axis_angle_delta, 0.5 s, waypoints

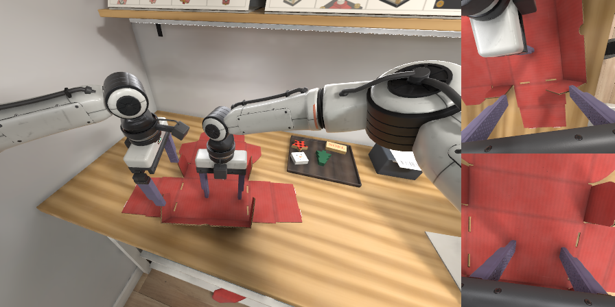R 494 23 15, 0 0 -100, -6 -100 0, 92. L 481 175 102, 13 -1 -99, -99 6 -13, 128. Base. Head 0 42. Camera 151 0 492, 75 0 -67, 0 -100 0

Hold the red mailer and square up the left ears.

right position: -0.1 -0.1 -1.1; rotation: 0.68 0.69 0.24 0.3; gripper: 9.2
left position: 4.5 0.0 -2.0; rotation: 0.13 -0.99 0.08 0.4
base: 0.0 0.0 0.0
head: 0.1 -0.1
